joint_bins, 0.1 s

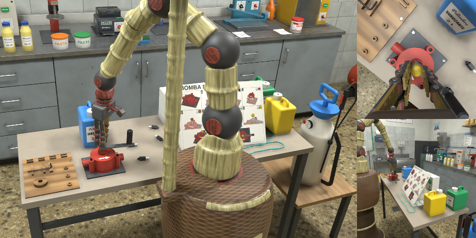R joints -39 8 41 99 1 26 -8, 422 323 126, 7 7 -100, 72 -70 0, 22. Torso joints 295. Base. Camera -930 528 1012, 81 -32 -50, -33 -94 6

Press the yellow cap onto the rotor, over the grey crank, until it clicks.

128 129 128 128 128 128 128 26 128 128 128 128
